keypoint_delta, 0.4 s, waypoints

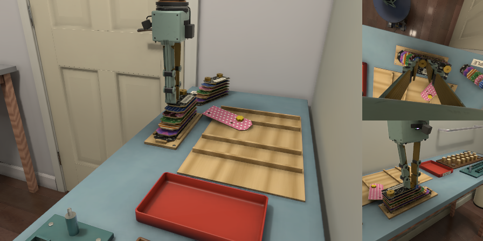R -24 273 815, 0 100 0, 26 0 97, 28. Camera 1302, 0 41 91, 100 -1 0

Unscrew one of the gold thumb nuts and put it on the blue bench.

R500500499528500513474500489
